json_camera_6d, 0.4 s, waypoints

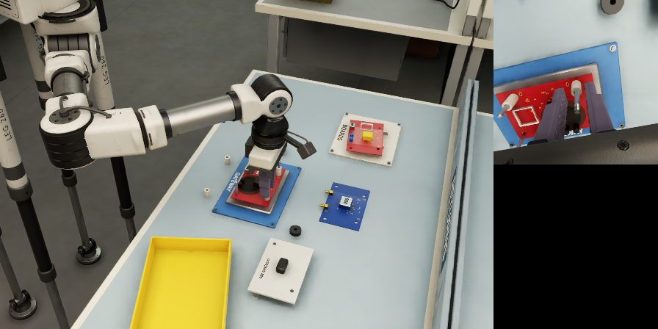R 43 46 1177, -1 77 63, -34 60 -73, 22. Base. Camera 837, 1 -77 -63
{"arm": {"position": [0.043, 0.046, 1.177], "rotation": [0.940, 0.220, -0.260, -0.340, 0.595, -0.728], "gripper": 0.022}, "base": [0.000, 0.000, 0.000]}

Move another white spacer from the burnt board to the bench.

{"arm": {"position": [0.042, 0.055, 1.183], "rotation": [0.940, 0.218, -0.262, -0.341, 0.595, -0.728], "gripper": 0.008}, "base": [0.000, 0.000, 0.000]}
